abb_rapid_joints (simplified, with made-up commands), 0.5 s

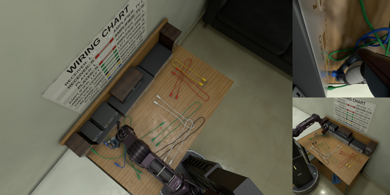R joints 149 67 117 87 83 49 -122, 285 -619 39, 93 -32 -18, -6 37 -93, 0, tips 8 33 105, 13 49 107, 5 37 56, -9 35 51, -18 34 46. Torso joints 567. Base. Camera 81 -463 1240, -15 -19 -97, -79 62 0
MoveAbsJ [149.4,66.7,116.8,87.3,83.0,49.4,-121.7], v10, fine, tool0;
g_MoveTo 0.0;
Set_thumb [8.3,32.9,104.8];
Set_index [13.2,49.1,106.8];
Set_middle [5.3,36.9,56.4];
Set_ring [-8.6,34.8,50.9];
Set_little [-17.8,33.9,46.1];
Set_torso [567.3];
Set_base [0.0,0.0,0.0];

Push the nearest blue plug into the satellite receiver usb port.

MoveAbsJ [149.0,67.1,117.1,85.9,82.4,49.5,-120.7], v20, fine, tool0;
Set_thumb [15.0,57.5,94.9];
Set_index [17.9,22.4,94.8];
Set_middle [5.3,36.9,54.5];
Set_ring [-8.6,35.9,48.5];
Set_little [-17.8,34.9,43.9];
Set_base [0.0,-0.1,0.0];
